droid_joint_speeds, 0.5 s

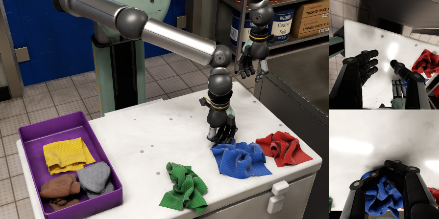R joints 94 -15 -119 41 -67 26 46, 631 87 866, 1 9 -100, -25 96 8, 0, tips 0 -7 141, 23 10 144, 0 11 145, -23 10 145. L joints 130 45 -133 111 -69 21 -21, 501 292 992, 0 1 -100, 99 17 0, 28, tips 0 24 145, 23 -22 146, 0 -22 146, -23 -22 147. Torso joints 716. Base. Camera 1491 -527 1780, -72 34 -60, 43 90 0

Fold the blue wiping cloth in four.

[0.02, 0.02, 0.02, 0.04, -0.02, -0.01, 0.01, 1.00, 0.000, 0.005, 0.000, 0.000, -0.005, 0.000, 0.000, -0.004, -0.001, 0.000, -0.005, 0.000, 0.00, 0.00, 0.00, 0.00, 0.00, 0.00, 0.00, 0.78, 0.000, 0.000, 0.000, 0.000, 0.000, 0.000, 0.000, 0.000, 0.000, 0.000, 0.000, 0.000, 0.000, 0.000, 0.000, 0.000]
